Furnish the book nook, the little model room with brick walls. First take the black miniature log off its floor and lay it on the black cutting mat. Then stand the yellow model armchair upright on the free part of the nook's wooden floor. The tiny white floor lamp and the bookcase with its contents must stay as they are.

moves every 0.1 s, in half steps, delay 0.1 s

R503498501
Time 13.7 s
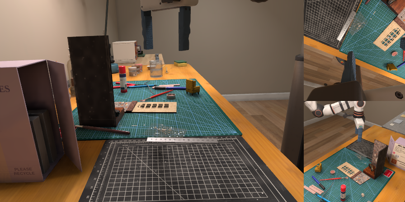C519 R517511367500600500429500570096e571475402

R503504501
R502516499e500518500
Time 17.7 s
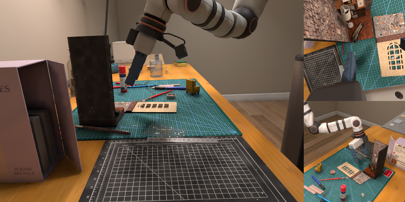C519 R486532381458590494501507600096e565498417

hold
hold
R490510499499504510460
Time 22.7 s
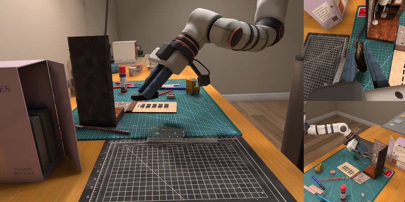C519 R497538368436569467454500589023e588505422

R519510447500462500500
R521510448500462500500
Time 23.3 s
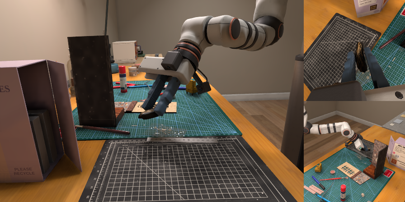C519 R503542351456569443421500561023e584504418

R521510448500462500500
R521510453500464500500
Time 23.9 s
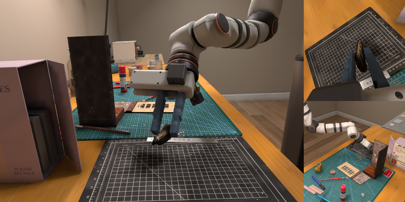C519 R509548336480569431404500528023e576501412

R503540498
R501524502502500499500
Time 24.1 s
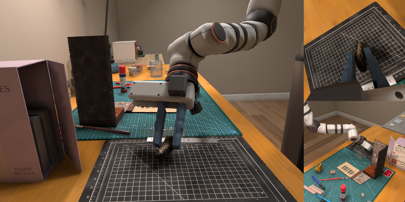C519 R509553335481569430404500526023e575500411

R501508502502500499519
hold
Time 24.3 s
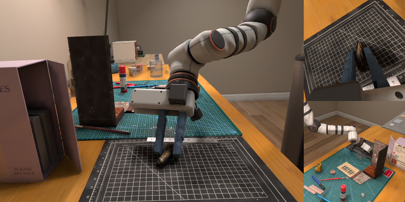C519 R509555335481569430404500526023e574500410

hold
hold
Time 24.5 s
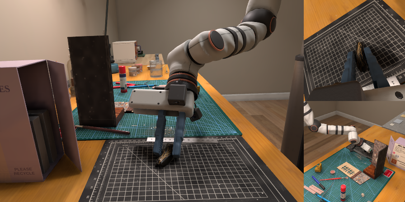C519 R509555336481569431404500526031e575500410

hold
hold
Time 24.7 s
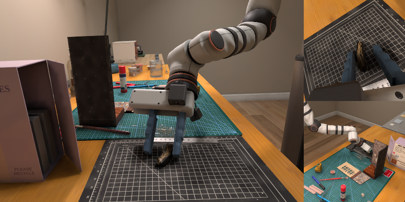C519 R509555336481570431404500527042e575500410

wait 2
R507472508
R511448514500502500500
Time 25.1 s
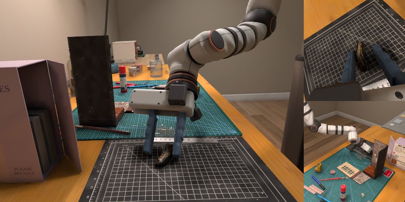C519 R509555336481570431404500527042e576501411

R513450525504508495500
R512464532507514489540
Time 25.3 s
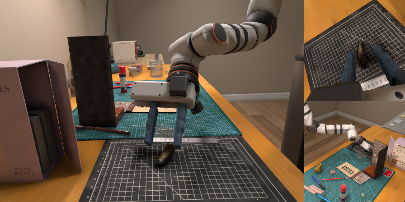C519 R510548338480570431404500528042e578502414

R512478537510522485540
R513492541511526484540
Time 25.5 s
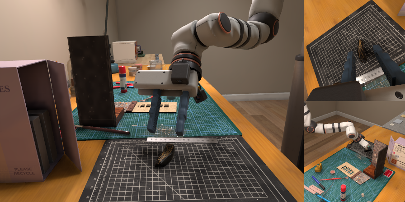C519 R512545342479573435406504535043e580503416

R514496543512528481540
R515496545512530481520
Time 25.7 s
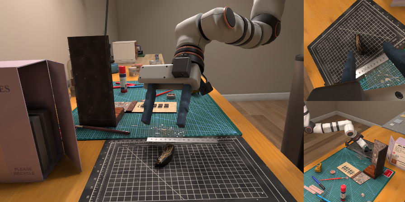C519 R513544347477577441411508545082e583504417

R513496546513530483500
R513498546513532483500
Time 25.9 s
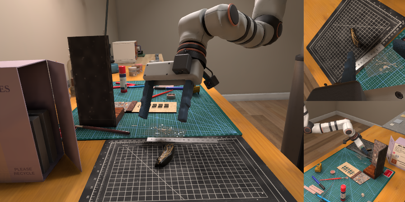C519 R514544352476581447418512556091e585504418

R513498546513532483500
R514498547512532486500
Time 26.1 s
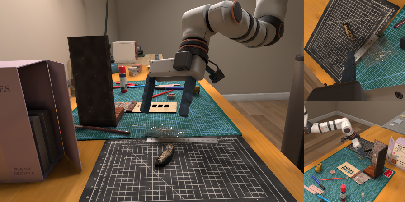C519 R515543357475585454426514566096e586505419

R512498548513532487500
R512498548512534488500
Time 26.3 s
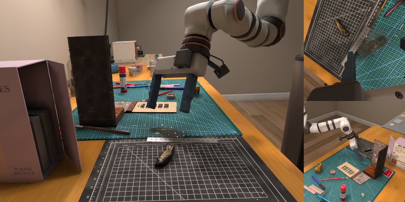C519 R517543362474588461436515575096e588505420

R513498546510534489500
R513498546511534491500
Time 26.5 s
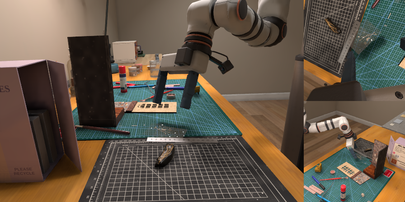C519 R518543368473591468447514584096e589505421

R514498547512536493500
R512498548512536493500
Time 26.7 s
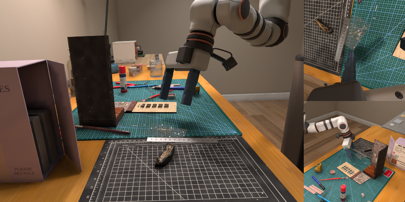C519 R519543373472593475459512590096e591505422

R512500548511536496500
R512500548510536497500
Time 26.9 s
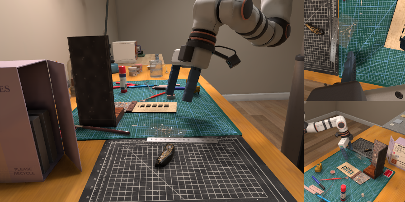C519 R520542378471594483472509596096e593505422

R514500547510536497500
R514500547509536499500
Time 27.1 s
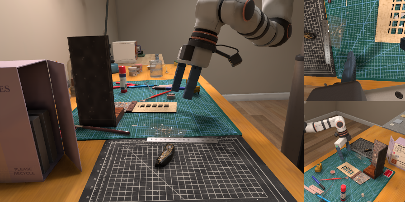C519 R522542384470595490486506599096e594506424

R513502546510536501500
R513502546511536503500
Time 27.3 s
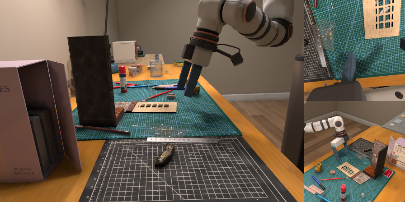C519 R523543389469595497500503600096e596506425

R513500546509536504500
R513502546508536505500
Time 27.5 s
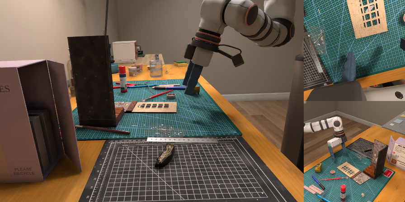C519 R524543394468595505514499599096e598506426

R513502546508536505500
R514502543509536507500
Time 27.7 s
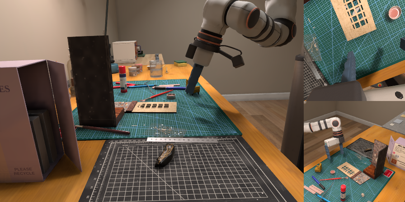C519 R526543399468594512527497596096e599506427

R515502540508536509500
R516502542508534509500
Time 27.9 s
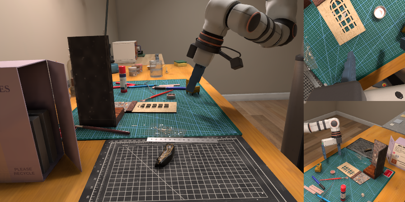C519 R527543404467592519541495591096e601505428

R516502542508534509500
R516502542507534512500
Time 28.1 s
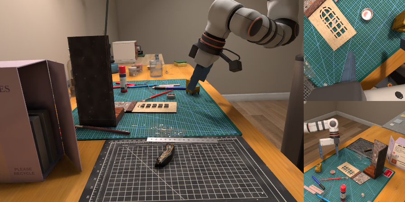C519 R529543409467591526553495585096e603505430

R516502539507534512500
R516502539507534512500
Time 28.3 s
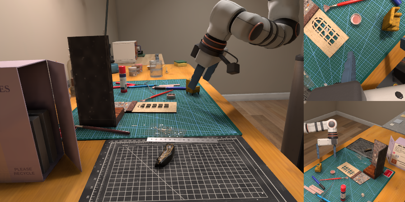C519 R530544414466588533564496577096e605505431

R516504539507534512500
R516502535507532512500
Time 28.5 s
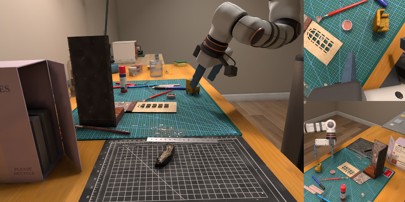C519 R532544418467586540574497567096e606505433

R512500528506524510500
R509502520504518507500
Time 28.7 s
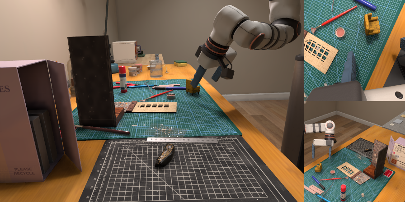C519 R534544422468583545581499558096e607504434

R506500510
hold
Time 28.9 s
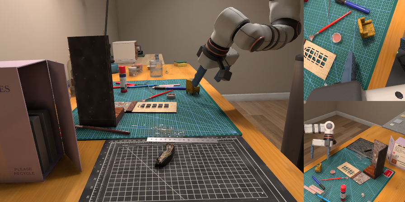C519 R535544424469582548585501553096e607504434

hold
hold
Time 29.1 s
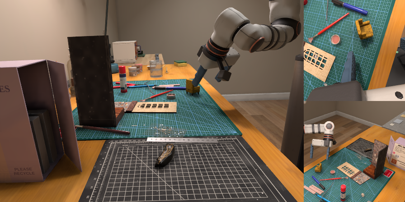C519 R535544424469582548585500553096e607504434

hold
hold
R499500498
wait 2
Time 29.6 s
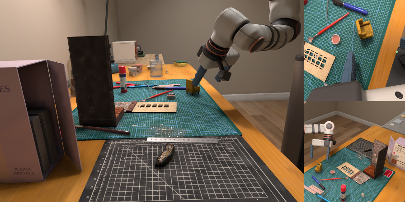C519 R534544424469582548584500554096e606504434

R501500497
hold
R501502502500502500461
R500508519504502502500
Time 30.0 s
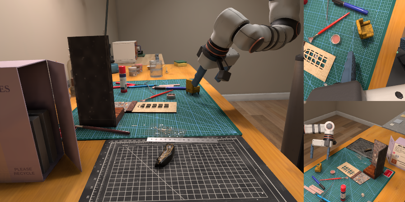C519 R534544424469582548585500553096e606504435

R496516537507502503500
R494522545507502503500
